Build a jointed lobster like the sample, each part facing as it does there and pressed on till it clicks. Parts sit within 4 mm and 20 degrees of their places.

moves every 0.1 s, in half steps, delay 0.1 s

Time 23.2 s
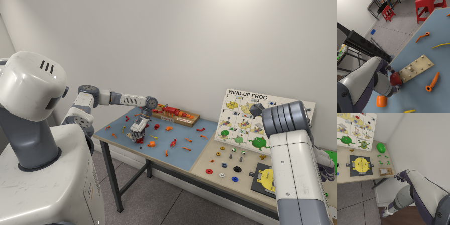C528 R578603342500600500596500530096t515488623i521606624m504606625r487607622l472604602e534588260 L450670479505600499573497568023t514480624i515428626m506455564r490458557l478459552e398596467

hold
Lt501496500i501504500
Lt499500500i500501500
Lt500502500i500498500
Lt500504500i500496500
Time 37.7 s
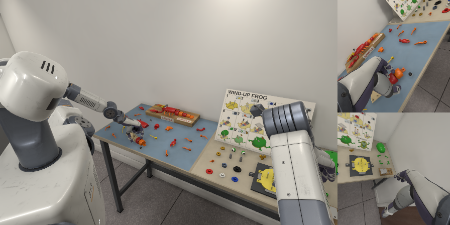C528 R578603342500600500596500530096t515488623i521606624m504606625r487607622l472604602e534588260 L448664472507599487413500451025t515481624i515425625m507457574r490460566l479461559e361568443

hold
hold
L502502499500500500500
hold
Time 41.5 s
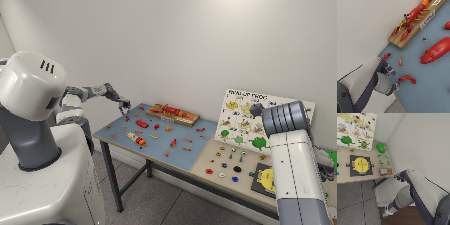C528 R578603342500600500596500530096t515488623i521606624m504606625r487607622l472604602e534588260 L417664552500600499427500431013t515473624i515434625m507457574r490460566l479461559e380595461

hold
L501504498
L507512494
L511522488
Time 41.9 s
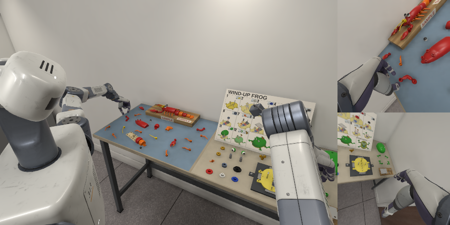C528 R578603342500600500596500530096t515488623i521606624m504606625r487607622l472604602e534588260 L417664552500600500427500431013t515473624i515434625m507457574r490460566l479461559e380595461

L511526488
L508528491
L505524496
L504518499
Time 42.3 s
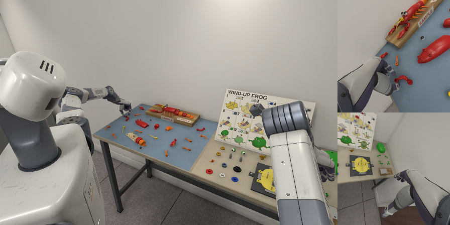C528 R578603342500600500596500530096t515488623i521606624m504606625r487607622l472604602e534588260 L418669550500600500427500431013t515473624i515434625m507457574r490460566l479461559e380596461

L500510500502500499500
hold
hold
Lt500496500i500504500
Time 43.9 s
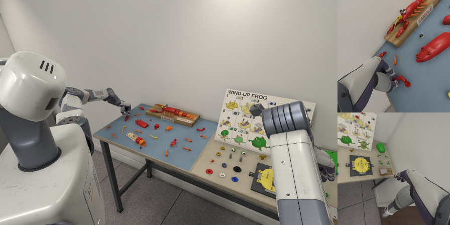C528 R578603342500600500596500530096t515488623i521606624m504606625r487607622l472604602e534588260 L418671550500600501427501431000t515465624i516446625m507457573r491460565l479461559e380596461

L500494500t501492498i501507498m500500497r500500497l501500497
L500488500m500500497r500500497l501499498
L500480500m500500497l501499498
L500478500m500500497r499500497l500500498
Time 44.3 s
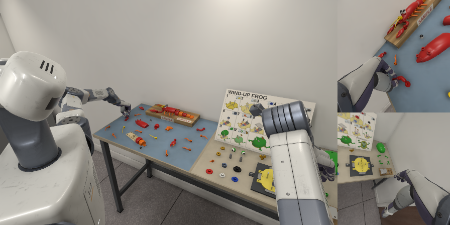C528 R578603342500600500596500530096t515488623i521606624m504606625r487607622l472604602e534588260 L419669550500600501427501431000t515464624i516446626m507456569r491460561l479460555e379595461

L500484500m500500497r499500497l500500498
L500492500
Lm500499498r500499498l500499499
hold
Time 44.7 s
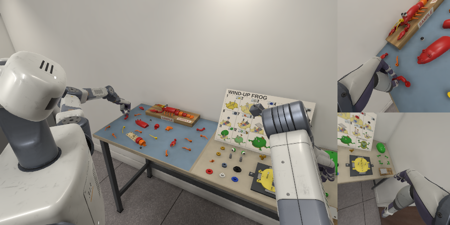C528 R578603342500600500596500530096t515488623i521606624m504606625r487607622l472604602e534588260 L418667550500600501427500431000t515464624i516446626m507456566r490460559l479460553e379595460

hold
L503496482500516500500
L508490462500534500500m500500499r500498499
L512488440500554500500
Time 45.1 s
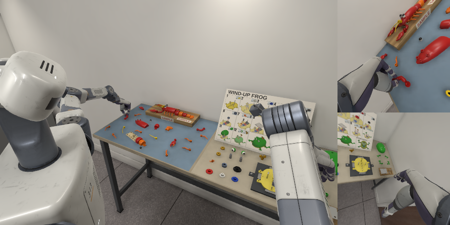C528 R578603342500600500596500530096t515488623i521606624m504606625r487607622l472604602e534588260 L419666547500600501421500438000t515464624i516446626m507455565r490459558l478459553e377595459

L512490426498566501500
L515494416498574499500
L516496412498580499500
L516498410499582498500
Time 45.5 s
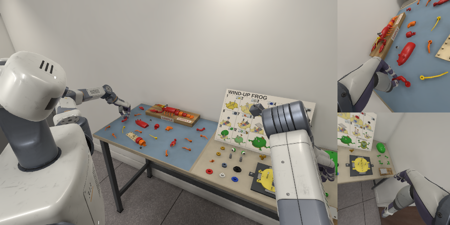C528 R578603342500600500596500530096t515488623i521606624m504606625r487607622l472604602e534588260 L421665532500600500402500479000t515464624i516446626m507455565r490457557l478459553e372596456

L517498410500582500500
L517500408498582501500
L517502408498582501500
L516504410498582501500
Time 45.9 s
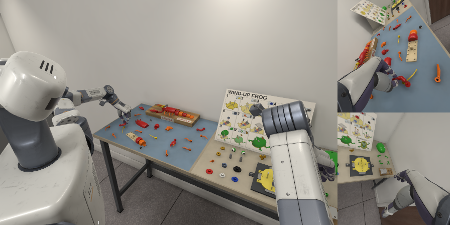C528 R578603342500600500596500530096t515488623i521606624m504606625r487607622l472604602e534588260 L424664515500600500405500532000t515464624i516446626m507455565r490457557l478459553e370597455

L515504414498580501500
L515506423498572501500
L513510432498562501500
L509514445498548501500
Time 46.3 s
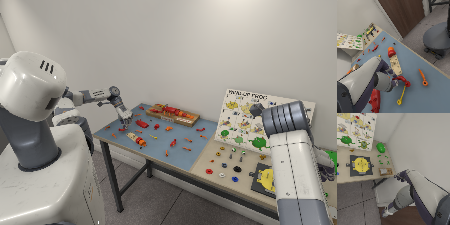C528 R578603342500600500596500530096t515488623i521606624m504606625r487607622l472604602e534588260 L427666501501600500430500572000t515464624i516446626m507455565r490457557l478459553e371597456

L507514458498536501500
L504510478498520501500
hold
hold
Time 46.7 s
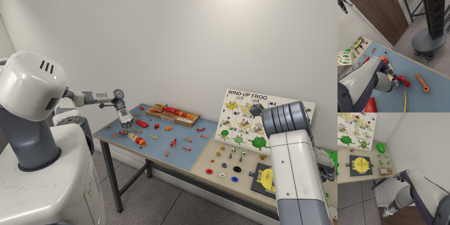C528 R578603342500600500596500530096t515488623i521606624m504606625r487607622l472604602e534588260 L428668495500600499443501582000t515464624i516446626m507455565r490457557l478459553e372596456

hold
L500502500
hold
L501504502
L501504502
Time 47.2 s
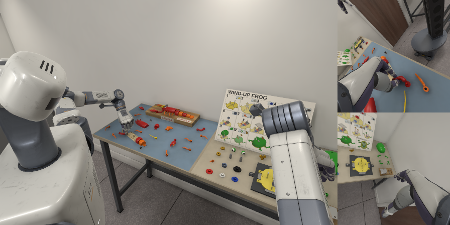C528 R578603342500600500596500530096t515488623i521606624m504606625r487607622l472604602e534588260 L428668495500600499443501582000t515464624i516446626m507455565r490457557l478459553e372596456

L501506502
L502508499
L500508500
L499508498
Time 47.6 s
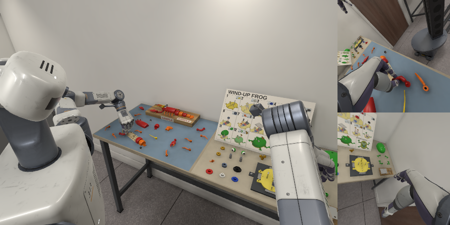C528 R578603342500600500596500530096t515488623i521606624m504606625r487607622l472604602e534588260 L428669495500600499443501582000t515464624i516446626m507455565r490457557l478459553e372596457

L500506500
hold
hold
hold
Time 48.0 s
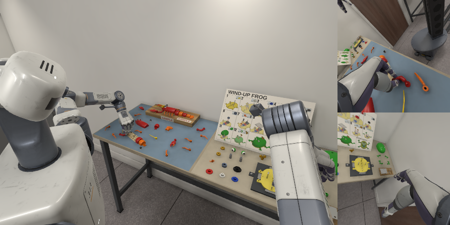C528 R578603342500600500596500530096t515488623i521606624m504606625r487607622l472604602e534588260 L428670495500600499443501582000t515464624i516446626m507455565r490457557l478459553e373596457

Lt501494498i501505498
Lt500498499i500502499
Lt500501500i500499500
Lt500503500i500497500
Lt500505500i499495500
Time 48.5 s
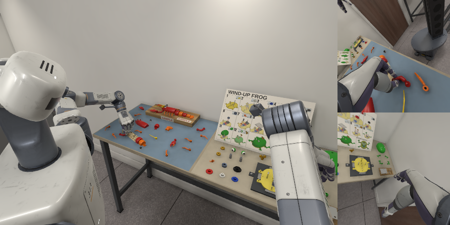C528 R578603342500600500596500530096t515488623i521606624m504606625r487607622l472604602e534588260 L428670495500600499443501582001t515466624i516445626m507455565r490457557l478459553e373596457

hold
Lt500501500i499495500m500500502r500501502l500500502
Lm500499504r500502504l500501504
Lm500501506r500503504
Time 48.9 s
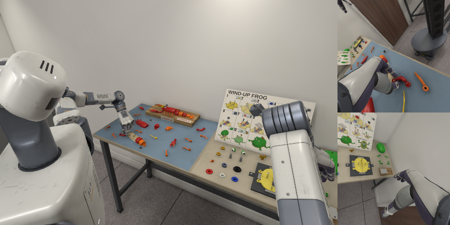C528 R578603342500600500596500530096t515488623i521606624m504606625r487607622l472604602e534588260 L428670495500600499443501582006t515469624i515439625m507455567r490459559l478460554e373596457

L498500501t500499500m500500504r500502504l500500503
L497500503r500501503l500500502
L497494503m500500502
L499486502r500500502l500500501
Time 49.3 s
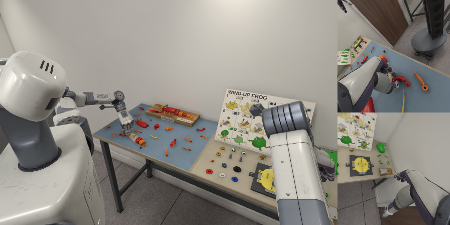C528 R578603342500600500596500530096t515488623i521606624m504606625r487607622l472604602e534588260 L428670496500600499443501582006t515468624i515438626m507456571r490461564l478460558e373596457

L500482500m499500502l501500501
L501482502499500502500m499500502r500499502l501501502
L499488517492500515500l500501501
L497496534484500525500l500501501
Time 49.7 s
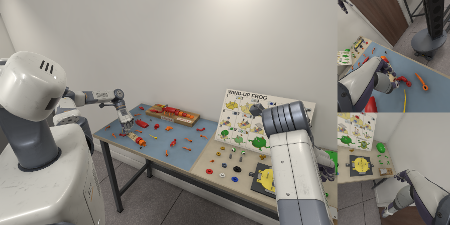C528 R578602341500600500596500530096t515488623i521606624m504606625r487607622l472604602e534588260 L427666497495600497443500582006t515468624i515438626m506456573r490460566l478461559e374596457

L501500531486500523500m500501501
hold
hold
hold
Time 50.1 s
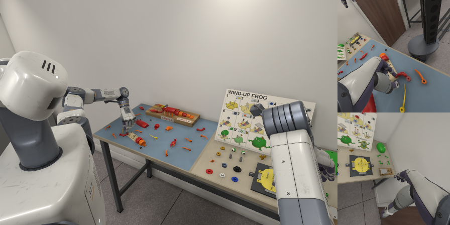C528 R578603342500600500596500530096t515488623i521606624m504606625r487607622l472604602e534588260 L427666500487599492443500582005t515468624i515438626m506457574r490460566l479461560e382596462

L498500499500500500500
L500504500
L500510500498502501500
L500514500
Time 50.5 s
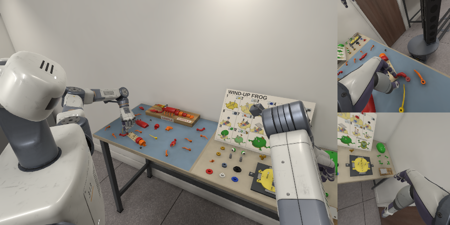C528 R578603342500600500596500530096t515488623i521606624m504606625r487607622l472604602e534588260 L427667500487599491444500583005t515468624i515438626m506457574r490460566l479461560e382596462

L498518501
L498518501
hold
hold
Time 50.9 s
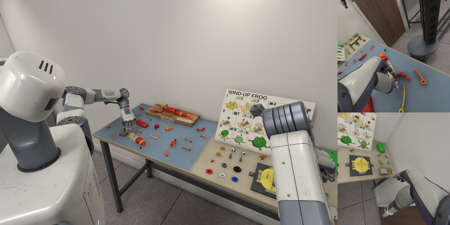C528 R578603341500600500596500530096t515488623i521606624m504606625r487607622l472604602e534588260 L427668499488599490444501583004t515468624i516441625m506457574r490460566l479461560e384596462

Li499497501
Li499496501
hold
L495504504i499496502
L495494504i499495502
L497484503
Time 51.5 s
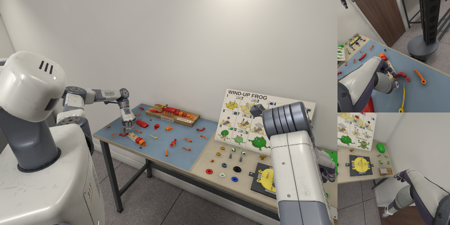C528 R578603342500600500596500530096t515488623i521606624m504606625r487607622l472604602e534588260 L427668500487599491444501583006t515468624i515437626m506457574r490460566l479461560e383596462

L503476497501498502500t500503500i499494500
L524474483502490499500i500498499
L549480467503480497500i500500499
L579488450505466494500e463506480
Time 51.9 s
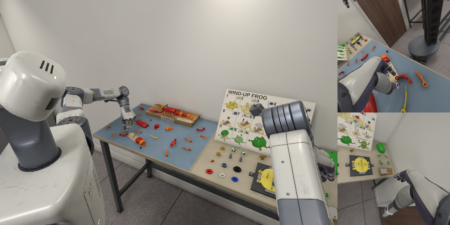C528 R578603342500600500596500530096t515488623i521606624m504606625r487607622l472604602e534588260 L432663496489599491437500578010t515471624i515435625m506457574r490460566l479461560e380595461

L598492436505456494500e463510480
L614494425505452494500
L618496420507450494500
L622500419507448494500
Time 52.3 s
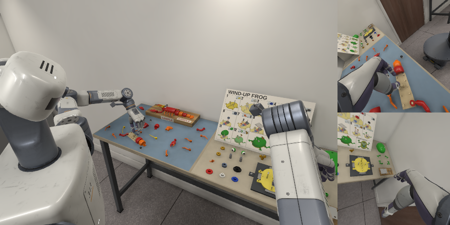C528 R578602342500600500596500530096t515488623i521606624m504606625r487607622l472604602e534588260 L451663484493599492419499558009t515471624i515436625m506457574r490460566l479461560e374596457

L622500419508448493500
L622500419509448495500
L618500420509448495500
L608502427507454496500
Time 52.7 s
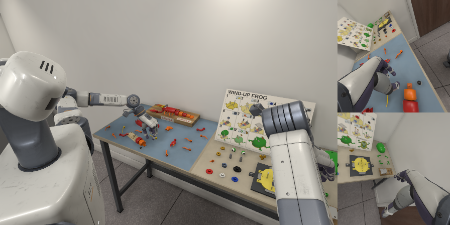C528 R578603342500600500596500530096t515488623i521606624m504606625r487607622l472604602e534588260 L473663469497600496404499528009t515471624i515436625m506457574r490460566l479461560e376594459

L596502437507460496500
L575504451505468496500
L558504462504476499500
L533504478502486499500
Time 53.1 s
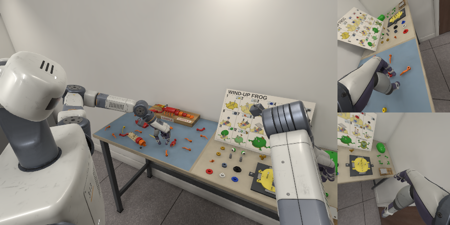C528 R578603342500600500596500530096t515488623i521606624m504606625r487607622l472604602e534588260 L489663458500600500400500505009t515471624i515436625m506457574r490460566l479461560e385594463

hold
hold
L498500501
hold
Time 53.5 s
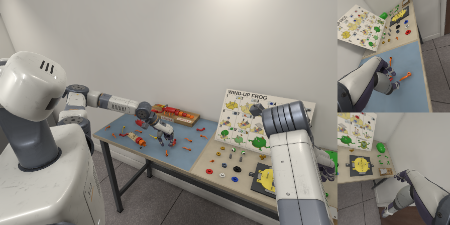C528 R578603342500600500596500530096t515488623i521606624m504606625r487607622l472604602e534588260 L490663457500600500400500504009t515471624i515436625m506457574r490460566l479461560e387594464

L500506494500498500500
L499516484
L500526477
L500528479499500498500
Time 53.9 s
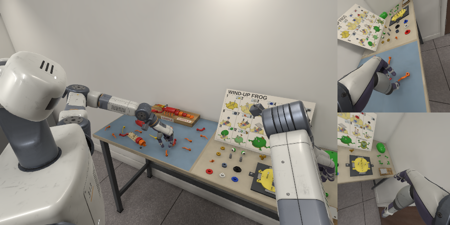C528 R578603342500600500596500530096t515488623i521606624m504606625r487607622l472604602e534588260 L490666455500600500400500503009t515471624i515436625m506457574r490460566l479461560e387594464

L500526487
L499522496
L498516501
hold
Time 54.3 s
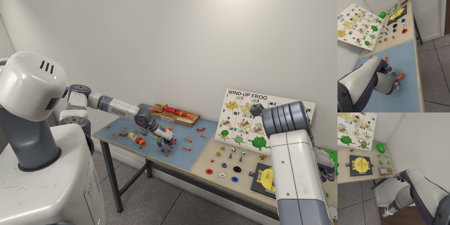C528 R578603342500600500596500530096t515488623i521606624m504606625r487607622l472604602e534588260 L490670454501600500400501503009t515471624i515436625m506457574r490460566l479461560e388594464

L500502500
hold
Lt500495500i500505500
hold
Lt500495500i501505500
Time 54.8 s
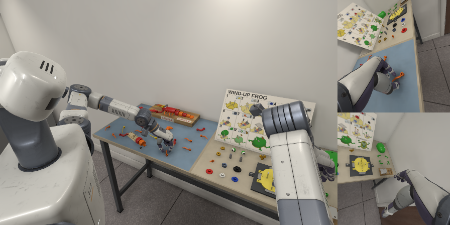C528 R578603342500600500596500530096t515488623i521606624m504606625r487607622l472604602e534588260 L490670454501600500400501503004t515468624i515439626m506457574r490460566l479461560e389594465

Lt500495500i501505500
Lt500496500i501505500
Lt500496500i500505500
Lt500495500i500505500
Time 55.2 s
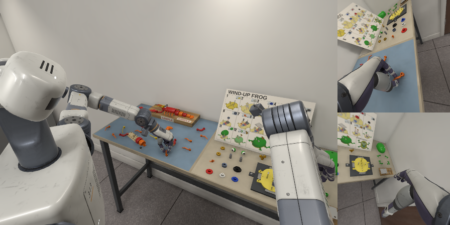C528 R578603342500600500596500530096t515488623i521606624m504606625r487607622l472604602e534588260 L490670454501600500400501503000t515463625i516444626m506457574r490460566l479461560e389594465

Lt500497499i500504499
Lt501495498i501506497m500500497r500500497l501500498
Ll501500497
L500498500t501491498i501508498m500500497r500500497
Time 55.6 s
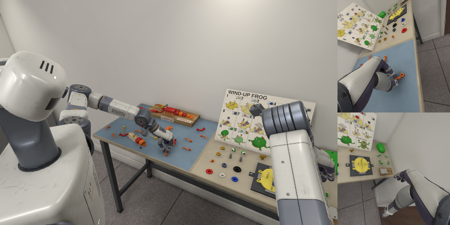C528 R578603342500600500596500530096t515488623i521606624m504606625r487607622l472604602e534588260 L490670454500600500400501503000t515463624i516445625m506457572r490460564l479461558e389594464

L500492500m500500497r500500497l500500497
L500484500m500500497r500500497
L500478500
L500480500m500500497r500499498l500499499
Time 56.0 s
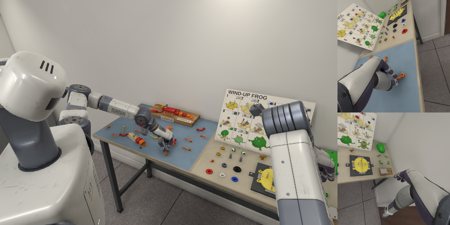C528 R578603342500600500596500530096t515488623i521606624m504606625r487607622l472604602e534588260 L490667454501600500400501503000t515462625i516445626m506457569r490460560l479461555e388594464

L500488500
hold
Lm500499499r499499499l500499499
hold
L499496502
L489478512500508500500
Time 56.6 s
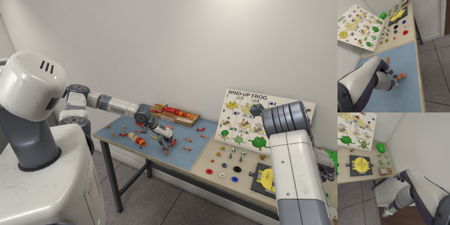C528 R578603342500600500596500530096t515488623i521606624m504606625r487607622l472604602e534588260 L490666454500600500400500503000t515462625i516445626m506456566r490458559l478459554e387594464

L474462526500518500500e468500489
L455464544501534502500e457502481
L438480560498546501500e459504481
L427492571498556501500e466504483
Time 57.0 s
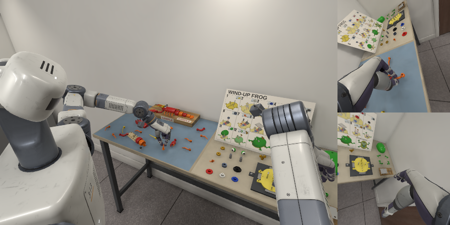C528 R578603341500600500596500530096t515488623i521606624m504606625r487607622l472604602e534588260 L482661461500600500402500521000t515462625i516445626m506456566r490458559l478459554e380594461

L420496582498562499500e478506490
L411498588499570498500e497506497
L405498594499576498500e511508503
L406500592500574500500
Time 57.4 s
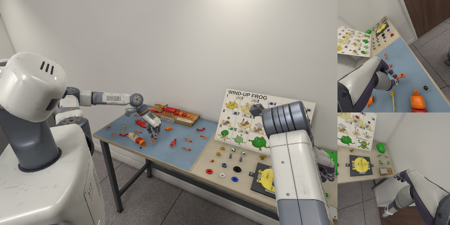C528 R578603342500600500596500530096t515488623i521606624m504606625r487607622l472604602e534588260 L468660475500600499417501555000t515462625i516445626m506456566r490458559l478459554e378595460

L412508584500568500500
L427518571499558502500
L449532548501540502500
L471536529501526504500
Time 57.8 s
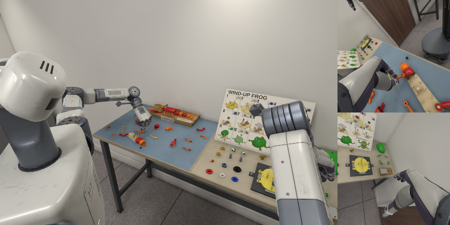C528 R578603342500600500596500530096t515488623i521606624m504606625r487607622l472604602e534588260 L452663491501600498448502585000t515462625i516445626m506456566r490458559l478459554e385595463

L487526512
hold
hold
L500500500
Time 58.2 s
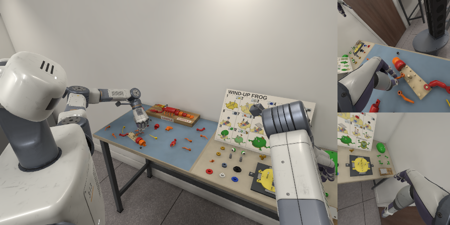C528 R578603342500600500596500530096t515488623i521606624m504606625r487607622l472604602e534588260 L450666493499600499452501588000t515462625i516445626m506456566r490458559l478459554e387595464

hold
L501502502
L503504503498502499500
L503504503
L502504501
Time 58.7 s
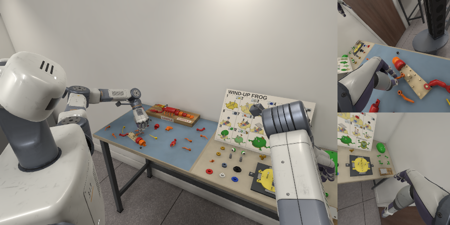C528 R578603342500600500596500530096t515488623i521606624m504606625r487607622l472604602e534588260 L451666493500600497453502588000t515462625i516445626m506456566r490458559l478459554e388595464

L500504500
L500506500
L498506501
L498506501
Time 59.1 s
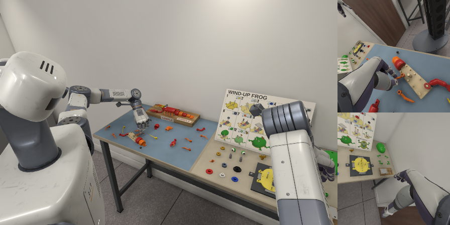C528 R578603342500600500596500530096t515488623i521606624m504606625r487607622l472604602e534588260 L451667493500600498453502588000t515462625i516445626m506456566r490458559l478459554e389596464

L498504499
hold
L499502498
L500502500
